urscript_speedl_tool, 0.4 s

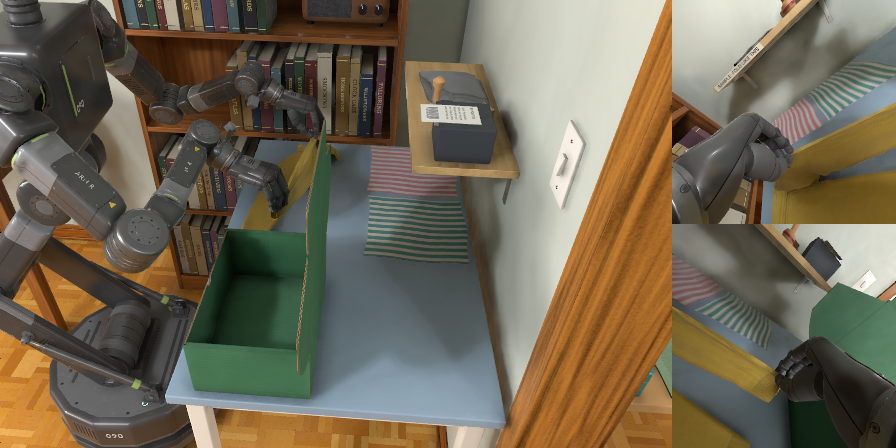R -125 742 1013, 33 94 -9, 91 -35 -23, 0, tips 18 47 122, 23 60 127, 4 52 124, -12 49 122, -28 51 109. L -54 731 1321, 34 94 -3, -93 35 8, 0, tips 15 -43 122, 22 -55 126, 4 -53 124, -12 -49 121, -28 -51 109. Base. Camera 1623, 1 62 78, 100 -1 0

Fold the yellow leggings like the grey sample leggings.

speedl(in_tool([-0.007, -0.066, 0.013, -0.21, 0.00, -0.03]), a=5) # right
rq_move(255) # right
set_thumb([0.000, 0.000, 0.000]) # right
set_index([0.000, 0.000, 0.000]) # right
set_middle([0.000, 0.000, 0.000]) # right
set_ring([0.000, 0.000, 0.000]) # right
set_little([0.000, 0.000, 0.000]) # right
speedl(in_tool([-0.002, 0.074, -0.007, 0.20, 0.02, 0.01]), a=5) # left
rq_move(255) # left
set_thumb([0.000, 0.000, 0.000]) # left
set_index([0.000, 0.000, 0.000]) # left
set_middle([0.000, 0.000, 0.000]) # left
set_ring([0.000, 0.000, 0.000]) # left
set_little([0.000, 0.000, 0.000]) # left
set_base([0.000, 0.000, 0.000])
